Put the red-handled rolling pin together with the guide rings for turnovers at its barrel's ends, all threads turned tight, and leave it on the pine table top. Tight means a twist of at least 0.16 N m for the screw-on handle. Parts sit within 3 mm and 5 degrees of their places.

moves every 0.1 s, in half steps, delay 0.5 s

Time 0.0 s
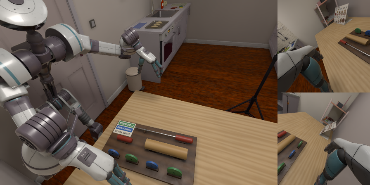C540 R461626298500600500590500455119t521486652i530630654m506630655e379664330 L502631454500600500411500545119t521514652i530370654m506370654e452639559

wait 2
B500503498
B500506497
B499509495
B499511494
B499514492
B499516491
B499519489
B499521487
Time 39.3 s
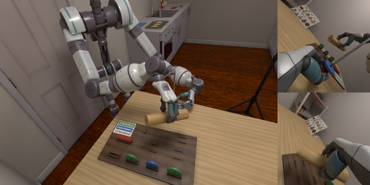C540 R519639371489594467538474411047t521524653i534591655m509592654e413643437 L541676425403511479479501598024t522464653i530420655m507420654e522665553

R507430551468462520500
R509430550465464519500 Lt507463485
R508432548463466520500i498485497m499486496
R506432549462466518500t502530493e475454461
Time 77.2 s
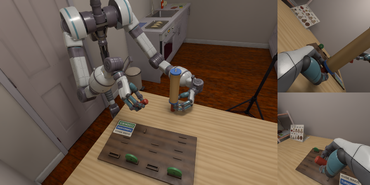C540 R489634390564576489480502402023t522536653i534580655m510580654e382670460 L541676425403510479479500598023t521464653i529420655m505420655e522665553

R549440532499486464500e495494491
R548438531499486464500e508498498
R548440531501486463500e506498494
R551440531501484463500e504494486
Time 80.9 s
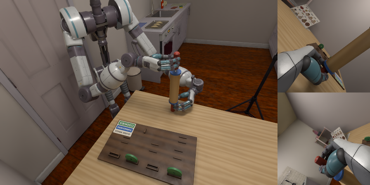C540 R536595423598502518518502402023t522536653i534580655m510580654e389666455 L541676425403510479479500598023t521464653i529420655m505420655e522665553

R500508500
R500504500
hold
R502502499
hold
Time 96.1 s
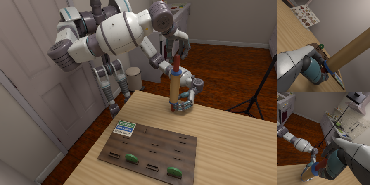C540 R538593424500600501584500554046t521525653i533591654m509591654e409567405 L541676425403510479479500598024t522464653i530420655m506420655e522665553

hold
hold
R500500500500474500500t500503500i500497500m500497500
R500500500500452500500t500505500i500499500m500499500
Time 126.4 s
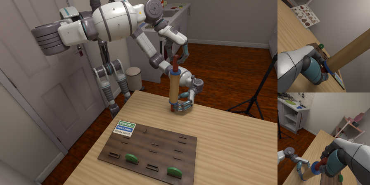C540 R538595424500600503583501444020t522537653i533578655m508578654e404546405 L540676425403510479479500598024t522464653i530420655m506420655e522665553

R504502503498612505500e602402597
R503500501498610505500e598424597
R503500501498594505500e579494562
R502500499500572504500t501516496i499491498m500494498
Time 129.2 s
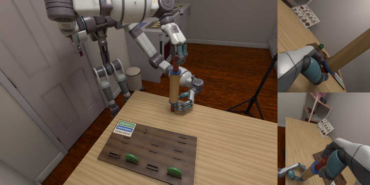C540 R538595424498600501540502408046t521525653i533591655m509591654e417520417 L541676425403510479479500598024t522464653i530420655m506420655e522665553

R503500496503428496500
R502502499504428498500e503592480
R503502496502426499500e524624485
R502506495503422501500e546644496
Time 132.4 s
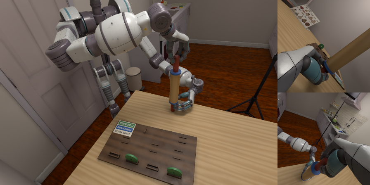C540 R538595424499600501593501538020t520537653i534577655m509578654e408566404 L540676425403510479479501598023t522464653i530420655m505420655e522665553

hold
Rt504525492i497486495m500490496
Rt504519494i498489496m500493497
Rt504518495
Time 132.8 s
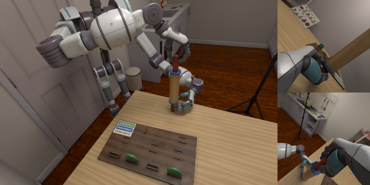C540 R538595424500600503598501482020t520537653i534577655m509577654e401561402 L540676425403510479479501598023t522464653i530420655m505420655e522665553

hold
R500500500t504520494
hold
hold
R500500500501506502500t504521494i498488496m499491497
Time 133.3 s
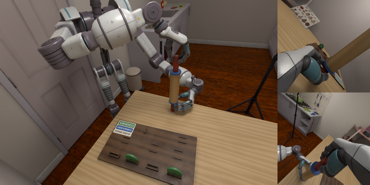C540 R538595424500600501597500475020t521537653i534577655m509578654e402562402 L540676425403510479479500598023t522464653i530420655m505420655e522665553

R500500500501530502500
R500500500500558500500
R501500502500572500500t504522493i497487496m500491496
R503500501499576503500t504525491i497485495m500490495
R502500499499578503500t505528490i497484494m500489495e557470521
R502500499498572501500t505530489i497483494m500488495 Lt503464486
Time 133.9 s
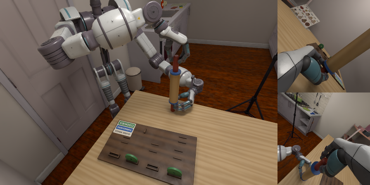C540 R538595424499600502596501471020t521537653i534577655m508577654e403562403 L540676425403510479479501598023t522464653i530420655m505420655e522665553

R500500500498546501500t505529490
hold
Rt504527491i497485495m499489496
Rt504521494i498488496m499492497
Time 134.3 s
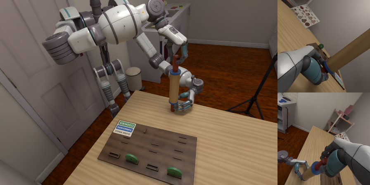C540 R538595424500600503570502428020t521537653i534577655m509577654e409558404 L540676425403510479479501598023t522464653i530420655m505420655e522665553

R502500499498506501500t504520494
R503500501499532503500
R503500501501558502500e551466527
R503500501501572502500t504522494i497487496e558430537
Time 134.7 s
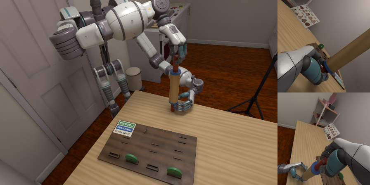C540 R538595424500600502547501412020t521537653i534577655m509577654e416555407 L540676425403510479479501598023t522464653i530420655m505420655e522665553

R503500501499576503500t504525492i497485495m500490496e561410546
R500502500499576503500t504528490i497484494m500489495e564410554
R500500500499572503500t505530489i497483494m500488495e560420556
R501500497499546503500
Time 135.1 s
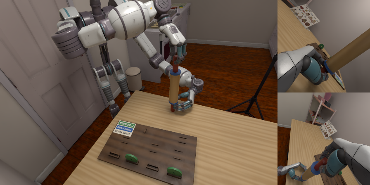C540 R538595424500600502534502406020t521537653i534577655m508577654e419555409 L540676425403510479479500598023t522464653i530420655m505420655e522665553

R501500497499518503500e518482516
Rt504527491i497485495m499490496
Rt504524492i497486495m499491496
Rt504520494i498487496m500492497
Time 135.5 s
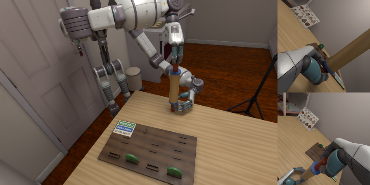C540 R538595424500600502481502402020t521537653i534577655m509577654e431539417 L540676425403510479479501598023t521464653i530420655m505420655e522665553

hold
hold
R504500498
hold
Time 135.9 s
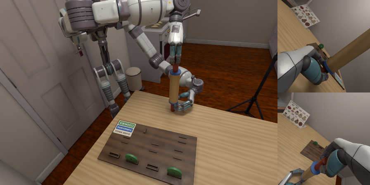C540 R538595424499600501467501406020t521537653i534577655m509577654e436533422 L540676425403510479479500598023t522464653i530420655m505420655e522665553

hold
hold
R500500500500530500500e523474526
R500502500500562500500e546450552
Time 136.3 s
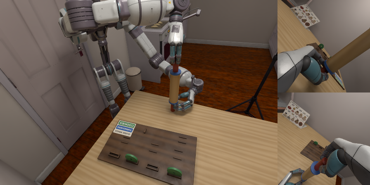C540 R538595424499600501467501405020t522537653i535577655m509577654e436533422 L540676425403510479479500598023t522464653i530420655m505420655e522665553

R504500503498576501500t503522493i497486496e558466557
R504500503499576503500t504525492i497485495m499490496
R502502499501576502500t504528490i496483494m499489495e555500547
R500502496501572502500t505529490m499488495e548480556
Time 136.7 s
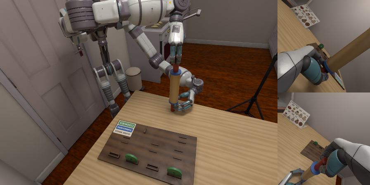C540 R538595424499600501466501406020t522537653i535577655m509577654e436533422 L540676425403510479479500598023t522464653i530420655m505420655e522665553

R499500498501546502500
R501500502501518502500e513494516
Rt505527491i497484495m500490496
Rt506528491m500489496
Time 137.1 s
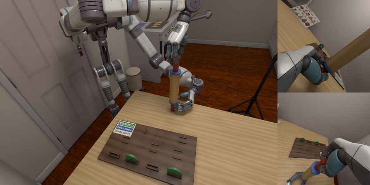C540 R538595424500600501423501437019t521537653i535577655m509577654e446528432 L541676425403510479479500598023t522464653i530420655m505420655e522665553

Rt506529490i497483494
hold
Rt503515496i499491497m500494498
Rt499500500i500500501m500499500
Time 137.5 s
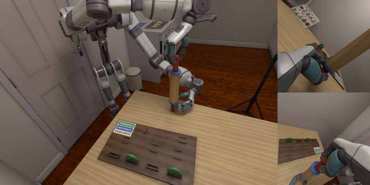C540 R538595424500600501408500461019t520537653i534577655m508577654e453526439 L540676425403510479479500598023t522464653i530420655m505420655e522665553

R500500500500500500500t500499500i500501500m500501500
hold
R502502499t500500499i499501499m500501499
Ri499501500m500501500
Rt500496500i499505500m500505500
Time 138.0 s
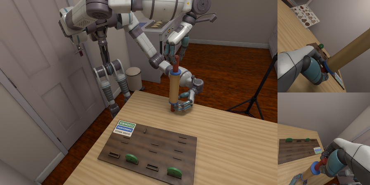C540 R538595424499600501408500460020t521536653i534577655m509578654e453525439 L540676425403510479479500598023t522464653i530420655m505420655e522665553

Rt501494500i500509499m500508500
Rt501495500i500507499
Rt501499500i500502500m500502500
R500502500500488500500t500499500i500501500m500502500e493504490
R501502502500464500500t500496500i500504500m500505500e478514471
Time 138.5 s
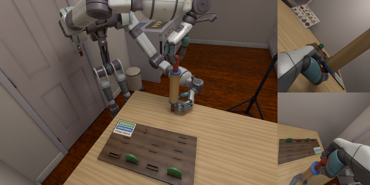C540 R538595424499600501408500460025t520534653i534580655m509579654e453525440 L540676425403510479479500598023t522464653i530420655m505420655e522665553

R501502502500438500500e458524452
R500498500501414497500e442484456
R499498498501400497500e427438469
R497496499500394496500e417434468
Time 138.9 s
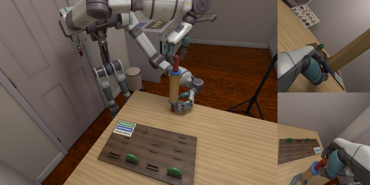C540 R538595424500600501408500460037t521529653i533587654m509587654e453525440 L540676425403510479479500598023t522464653i530420655m505420655e522665553

R496502502501394497500e407478446
R497500499501394497500
R497502495503394496500
R500500496503394496500e395518441
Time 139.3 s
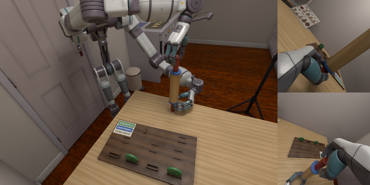C540 R539596424499600502432501427045t521526653i533591654m509591654e446526432 L541676425403510479479500598023t522464653i530420655m505420654e522665553

R499500498503396496500
R500500500503398496500e410538451
R498502496503404496500
R500502496503414496500
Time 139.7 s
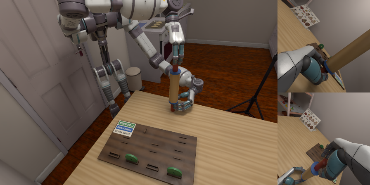C540 R538595425499600501503501400045t521525653i533591654m509592654e428519423 L540676425403510479479501598023t521464653i530420655m505420655e522665553

R502502495504422495500e458552473
R502502495505426497500
R502500495504426498500
R502504499504426498500e504590482
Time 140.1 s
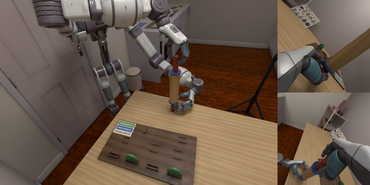C540 R538595424498600501571502429045t521525653i533591654m509592654e409525412 L540676425403510479479500598023t522464653i530420655m505420654e522665553

R504502498504426498500e524622485
R503504496502422499500e547642495
R503506496503420501500t500502500i500499500m500499500e567634509
R502504499503428501500t501501500i501500500m500500501
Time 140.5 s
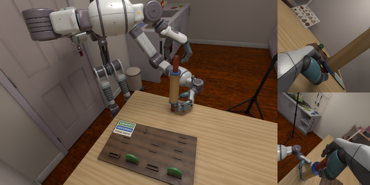C540 R538594424499600500598501481045t521525653i533591654m509592654e399535406 L540676425403510479479500598023t522464653i529420655m505420654e522665553

R503502501503440501500t501508500i500497500m500497500 Lt502464486m501514495
R501500502501464502500t500500501i500499500m500499500
R501502502t500499500
Rt500509498i499494499m500494499
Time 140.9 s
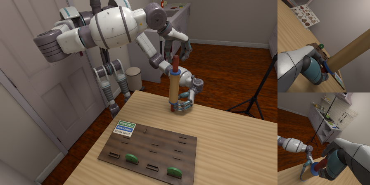C540 R538595424500600500593500536046t521525653i533591654m509592654e404558403 L540676425403510479479500598023t522464653i530420655m505420654e522665553

Rt500501500i500499500m500499500
Rt500503500i500499500m500499500
Rt500495501i500502501
hold
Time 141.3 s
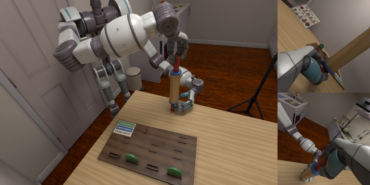C540 R538595424500600501571499571039t522530653i534589654m509590654e414569406 L541676425403510479479500598023t522464653i530420655m506420655e522665553

R500502500
Rt500503500i500496500m500497500
Rt500508500i500493499m500494500
Rt500511500i500490500m500491500
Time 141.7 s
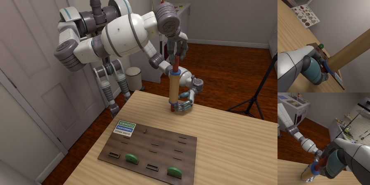C540 R538595424500600501570500571035t521532653i533587654m509588654e415569406 L540676425403510479479500598023t522464653i530420655m506420655e522665553

Rt500504500i500495500m500491500
Rt500498500i500501500m500496500
Rt500506498i500497499m500499499
Rt502519495i499492498m500496498
Rt502520495i499491498m500495498
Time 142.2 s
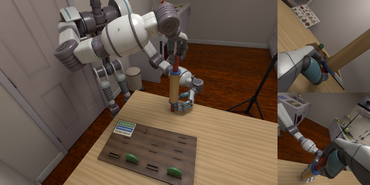C540 R538595424499600501570500571032t522532653i533584655m509585654e415569406 L540676425403510479479500598023t522464653i530420655m506420655e522665553

R500500500500520500500t502519495i499491498m500493497
R500500500501554502500t502519494i499489497m499491496
R497500499501578502500t503520494m499490496
R497500499500584500500t504523492i498488496m499489495
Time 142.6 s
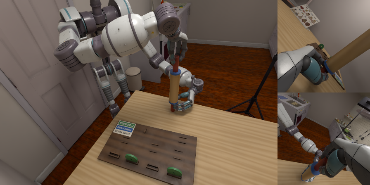C540 R538595424499600501570500571024t521535653i533580655m509579654e415569406 L540676425403510479479500598023t522464653i530420655m506420655e522665553

R500500500499582498500t506526491i497487496m500488495e452458487
R501500502499582498500t507527490m500487495
R501500502498580501500i497487496e493494499
R501500502500560500500t509527490e508524502
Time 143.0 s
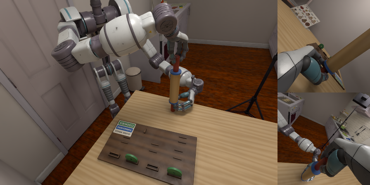C540 R538595424499600502581500558020t520538653i534579655m509580654e411568405 L541676425403510479479500598023t522464653i530420655m506420655e522665553

R502500499499530498500
hold
hold
Rt512527491m499486494
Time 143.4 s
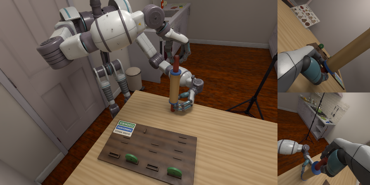C540 R538595424499600502600501502019t518539652i534578654m509580654e401561402 L541676425403510479479500598023t522464653i530420655m506420655e522665553

hold
hold
R500500500
R500500500501504502500t513527490i497487495
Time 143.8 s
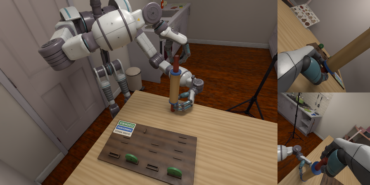C540 R538595424500600502597500476019t516539652i534578654m509580654e402564403 L541676425403510480479500598023t521463653i530420655m506420655e522665553

hold
R500500500
Rt514528490
R500500500500508500500
R502500499498536501500
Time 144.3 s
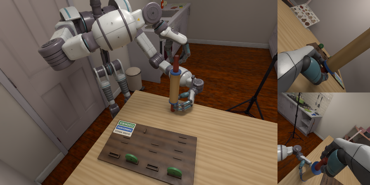C540 R538595424500600502597500476019t517539652i534578654m509580654e402564403 L541676425403510480480500598023t521463653i530420655m506419655e522665553

R502500499498556501500
R503500501500542500500
R500500500500518500500
hold
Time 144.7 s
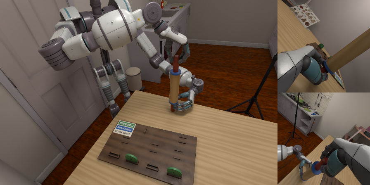C540 R538595424500600502597501476019t518539652i534578654m509580654e402564403 L540676425403510480480500598024t521463653i530420655m506419655e522665553

Rt514528490i497486495 Li499525491m501516493
hold
R502500499
R502500499500488500500
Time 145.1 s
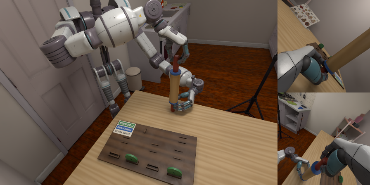C540 R538595424500600502587501451020t519539652i534578654m509580654e405561403 L541676425403510480480500598024t521463653i530419655m506419655e522665552

R502500499500462500500 Lt503467488i500524492m501515494
R501500497500462500500 Lt501484496i500512497m500507497
R498500496500480500500 Lt500500499i500499500m499500500
Lt500501500m500499500
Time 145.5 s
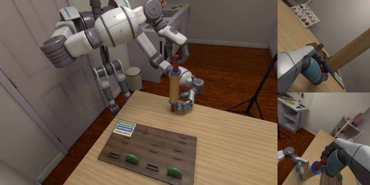C540 R538595424500600502587501450020t519539652i534578654m509580654e405561403 L540676425403510480480500598024t521463653i529419655m506419656e522665552

Li500499500
R503500501t505527490i497483495 Lm500499500
Rt502527490m499491495 Lt500500499i500498500m500499500
Lt500504499i500495499m500495499
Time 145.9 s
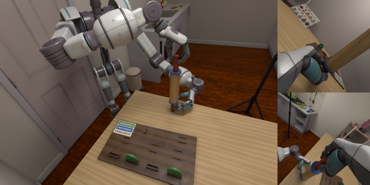C540 R538595424499600501595501468020t523539653i534580654m509578654e403563403 L541676425403510480480500598024t521463653i529419656m507419656e522665553

Lt500506500i500495499
Rt500523492i499483495m500493497 Lt500506501i501497499m500497499
Rt499518494i499486496m500496498 L500502500t500502501
Lt500503501i501497500m499497500
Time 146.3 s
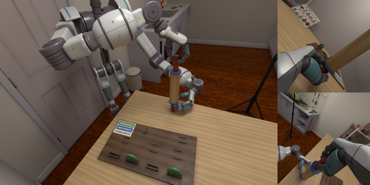C540 R538595424499600501596501471019t529539653i533581654m509576653e403564403 L541676425403510479479500598028t521466653i529417656m506417656e522665553

Rt499518494 L503500501t501506500i500494500m499494500
L508500502t501509500i500491500m500491500
L518498504t500511500i500490500m500490500
L529498507t500511500i500489500m500489500
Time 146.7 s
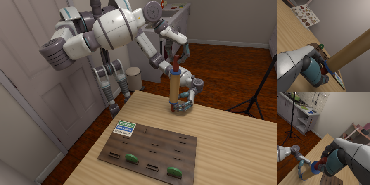C540 R538595424499600501595501470019t528539653i533581655m508576653e403564403 L541676425403510479479500598038t521471653i529413655m506412655e522665553

Rt499518495 L536496508t500508500i500492500m500492500
L536492508
L535486506t500502500
L528470505
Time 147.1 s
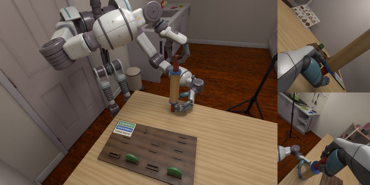C540 R538595424499600501595501470020t526539653i534581655m508577653e403564403 L541676425403510479479500598051t521477653i530406655m506406655e522665553

L518446504e523488513
L510426501
Rt499518494 L503416501
L499414498
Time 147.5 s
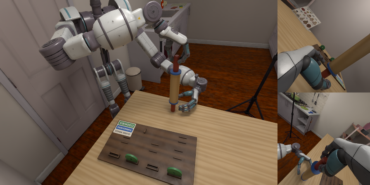C540 R538595424499600501595501470020t525538653i534580655m508578653e403564403 L548675426403510479479500598072t521488653i530396655m506395655e526662551

L502418499
L502434499
L502454499
L500476500
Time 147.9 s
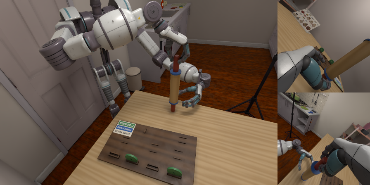C540 R538595424499600501595501470020t524538653i534580655m508578653e403564403 L552665427403511479479500598074t521489653i530395655m506395655e530660553

hold
Rt501520494m501493498
Ri498487496
Rt501521493i498486496
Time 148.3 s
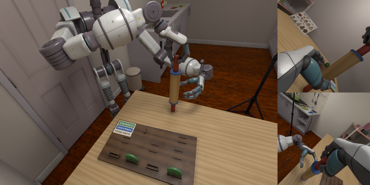C540 R538595424499600501595501470020t523538653i534580654m508578653e403564403 L552648427403511479479500598074t521489653i530395655m506395655e533658555

Rm500492497
Rt501522493
Rt501523492i498486495 L495502498499500503500
Ri498485495m500491496 L485506497499500507500
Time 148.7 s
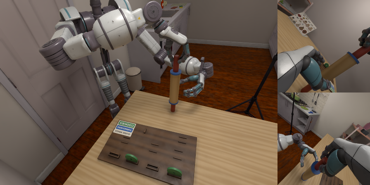C540 R538595424499600501595501470020t522538653i534580654m508578653e403564403 L552645427403511479479500598074t521489653i530395655m506395655e534657555

Rt501524491 L472510495498500513500
Rt501525491 L461510491498500517500
Ri497485495m499490496 L456508490499500514500
Rt502526491 L461504491i500501500m500501500
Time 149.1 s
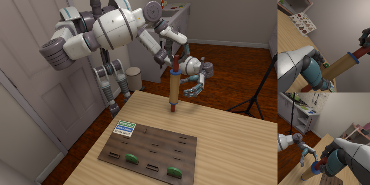C540 R538595424499600501595501470020t522539653i534580654m509578654e403564403 L552645427403510479479500598074t521489653i530395655m506395655e534657555

L469502494t500496500i500504500m500504500
Ri497484495m500489496 L479500495t500495500i500505500m500505500
L487500498t500495500i500505500m500505500
Lt500496500i500505500m500505500
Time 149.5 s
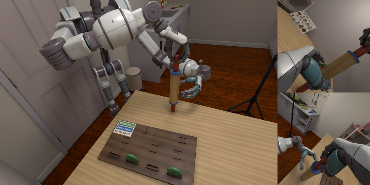C540 R538595424499600501595501470020t522539653i534579654m509579653e403564403 L547646426402502479479500598074t521489653i530395655m506395655e529661555

Lt500496500i500505500m500506500
Lt500496500i500505500m500506500
Lt500496500i500505500m500506500
Lt500496500i500505500m500500499
